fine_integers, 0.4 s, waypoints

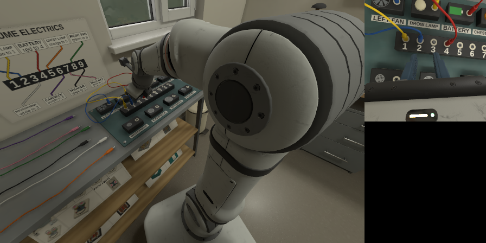R 529 89 894, 51 19 -84, 56 -82 15, 30. Base. Camera -3 116 1245, 63 -29 -71, -42 -91 0
52884,8944,89395,-28361,-9420,-8926,3038,0,0,0

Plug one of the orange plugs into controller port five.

47809,14435,88729,-28893,-15849,-5424,3038,22,-1,0
